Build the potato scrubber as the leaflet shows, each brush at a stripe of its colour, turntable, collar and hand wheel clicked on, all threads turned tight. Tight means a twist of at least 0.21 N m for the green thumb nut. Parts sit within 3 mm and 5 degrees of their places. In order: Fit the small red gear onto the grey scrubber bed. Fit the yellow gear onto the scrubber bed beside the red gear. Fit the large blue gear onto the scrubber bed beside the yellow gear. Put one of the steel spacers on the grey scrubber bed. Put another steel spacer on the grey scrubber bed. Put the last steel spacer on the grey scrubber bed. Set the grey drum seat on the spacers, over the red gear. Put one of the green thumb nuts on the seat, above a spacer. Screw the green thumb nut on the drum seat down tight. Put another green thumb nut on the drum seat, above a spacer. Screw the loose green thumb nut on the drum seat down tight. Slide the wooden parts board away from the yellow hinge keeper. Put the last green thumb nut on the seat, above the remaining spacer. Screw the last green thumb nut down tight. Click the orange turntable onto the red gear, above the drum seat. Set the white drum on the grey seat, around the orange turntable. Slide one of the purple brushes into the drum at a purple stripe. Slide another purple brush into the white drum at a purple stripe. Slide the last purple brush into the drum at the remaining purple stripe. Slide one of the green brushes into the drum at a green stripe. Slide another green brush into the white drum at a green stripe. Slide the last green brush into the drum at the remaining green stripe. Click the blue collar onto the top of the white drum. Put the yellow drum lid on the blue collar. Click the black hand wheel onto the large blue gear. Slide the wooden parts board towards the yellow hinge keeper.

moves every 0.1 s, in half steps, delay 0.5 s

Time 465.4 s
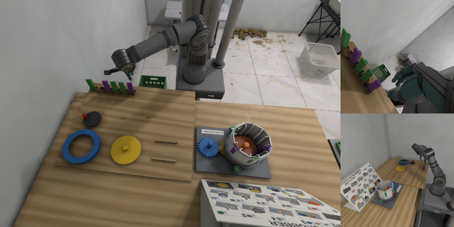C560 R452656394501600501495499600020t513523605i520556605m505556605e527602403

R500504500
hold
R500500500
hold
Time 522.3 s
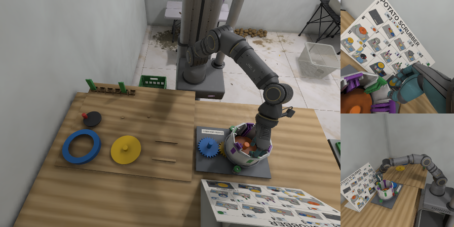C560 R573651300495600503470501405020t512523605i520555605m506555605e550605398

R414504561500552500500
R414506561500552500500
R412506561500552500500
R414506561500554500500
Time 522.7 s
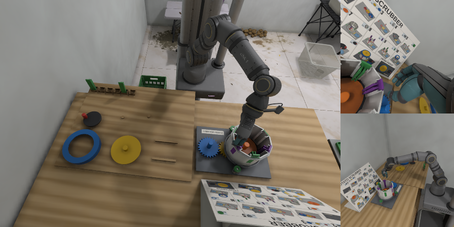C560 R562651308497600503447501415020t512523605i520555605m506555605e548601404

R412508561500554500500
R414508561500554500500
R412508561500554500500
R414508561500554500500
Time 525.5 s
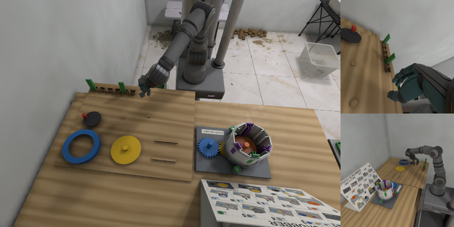C560 R471661373501600500443501582020t512523605i520555605m506555605e533596415

R416514559500552502500
R418514559500552502500
R422514557500548502500
R434516549500542500500
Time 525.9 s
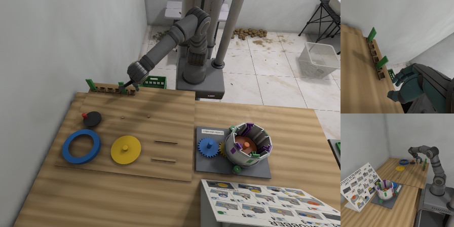C560 R457663384501600499471501596020t512523605i520555605m506555605e525601407

R448516536500532500500
R468512522500520500500
hold
R494502504
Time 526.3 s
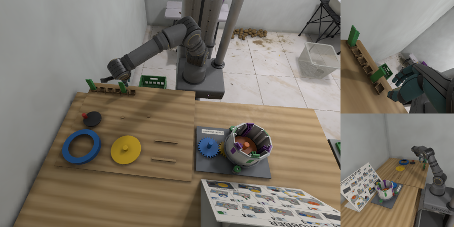C560 R446665392500600500496500600020t512523605i520555605m506555605e518606402

hold
hold
hold
hold
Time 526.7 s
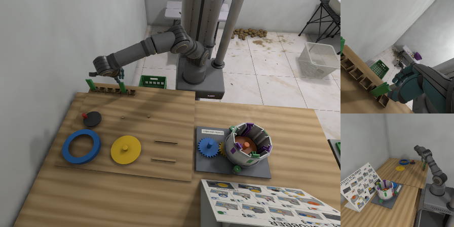C560 R437667398500600500515500599020t512523605i520555605m506555605e508612400

hold
R502500498
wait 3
R500512498500498502500
R500526498500494502500
R500534498
R500534498
R500524500
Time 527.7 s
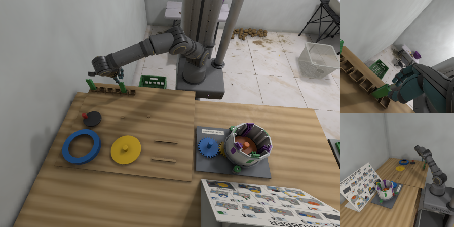C560 R436668399500600500517500599020t512523605i520555605m506555605e507613400

R500514500
R500506500
hold
hold
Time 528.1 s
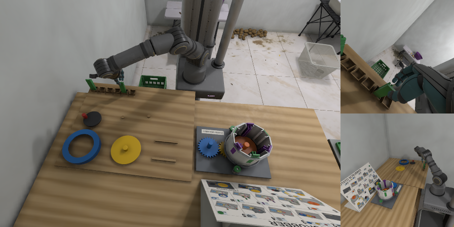C560 R436672398499600500514500599020t512523605i520555605m506555605e508613399

hold
Rt500506500i500497501m500496501
hold
Rt500506500i500496500m500495500
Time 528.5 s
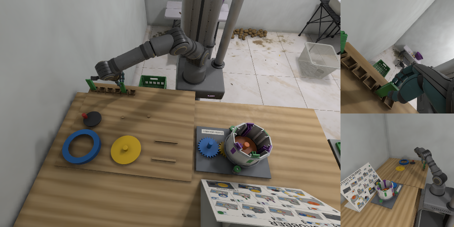C560 R436674398499600500514500599020t512523605i520555605m506555605e508613399

Rt500506500i500494500m500494500
Rt500505500i500494500m500494500
Rt500505500i500495500m500495500
Rt500501500i500493500m500494500
Rt500504499i500497499m499498499
Rt501511496i499496498m499495497
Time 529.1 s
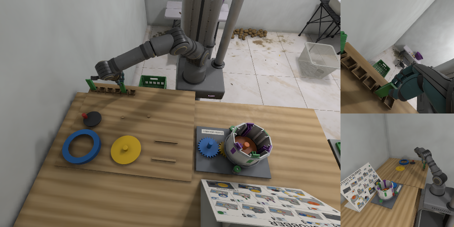C560 R436673399499600500514500599011t512528605i520552606m506551605e508613399

Rt502519493i499494497m499494496
Rt502520492i498493496m499492496
Rt502520492i498491496m499491496
Rt502519492
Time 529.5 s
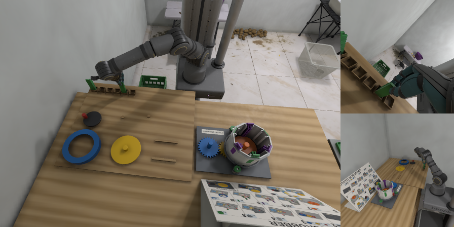C560 R436673399499600500514500599003t512531605i520547606m506546606e508613399

hold
hold
hold
R502474498
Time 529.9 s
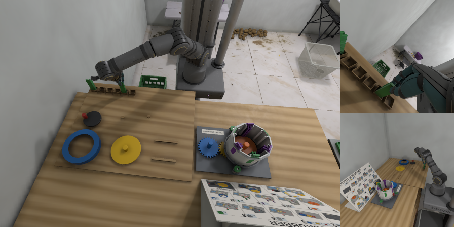C560 R436673398499600500514500599000t512533605i519546606m505546605e508613399

R506448496500496500500
R520430488500482500500
R538430480500468498500
R552444472500454498500
R560454468502448496500
R562462465502446496500
R562468463502446496500
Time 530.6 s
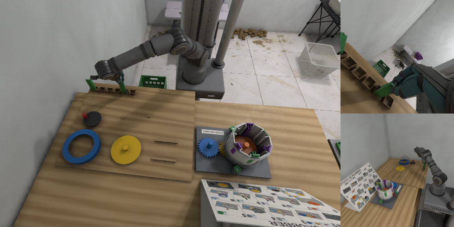C560 R436671398499600500514500599000t512533604i519546606m505546606e508613399

R562470463502446496500
R560472464502446498500
R562474465502446498500
R562474465502446498500
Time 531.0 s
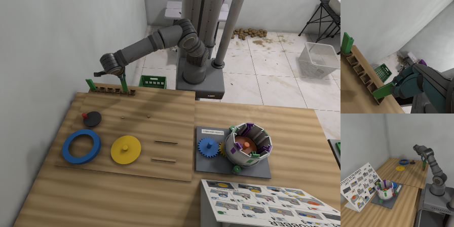C560 R444661394500600500491500600000t512533604i519546606m505546606e519604405

R562476465502446496500
R562476463502446496500
R560476464502446496500
R562476463502446496500
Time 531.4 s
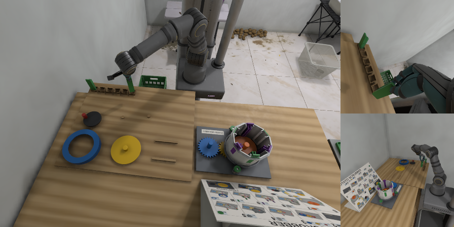C560 R453656389502600501463499593000t512533604i519546606m505546606e528598413

R562476465502446498500
R562478465502446498500
R560478466502444498500
R560478464502444498500
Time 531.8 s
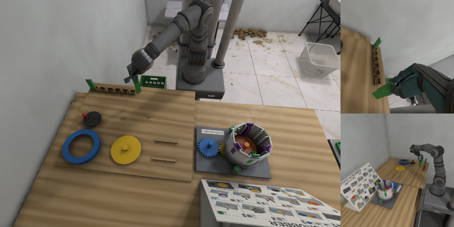C560 R463652384503600503438499579000t512533604i519546606m505546606e533595422

R560478464502446498500t502517493m500490495
R562480463502446498500
R562480463502446498500
R562480465504446498500
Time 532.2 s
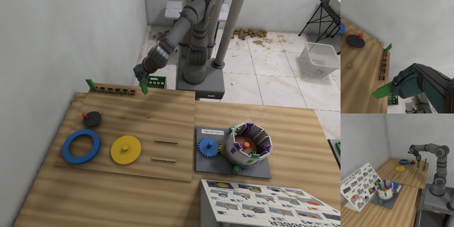C560 R471649379503600504421499561000t512533604i519546606m505546606e535594429

R562480465504446500500
R560480466502448500500
R544486474502462500500
hold
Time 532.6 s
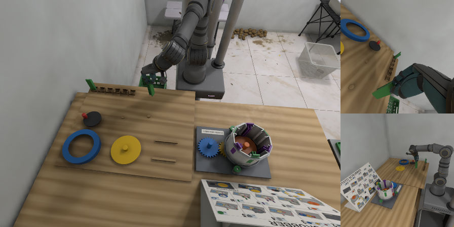C560 R480646374502600506406500535000t512533604i519546606m506546606e536593436

hold
hold
hold
hold
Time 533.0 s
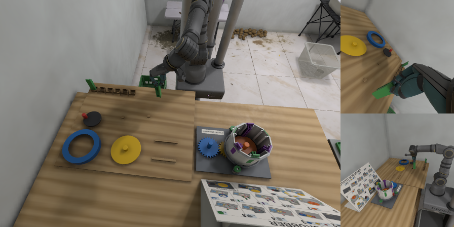C560 R490643369500600508400499507000t512533604i519546606m506546606e537594441

hold
hold
R496500498500498500500
hold
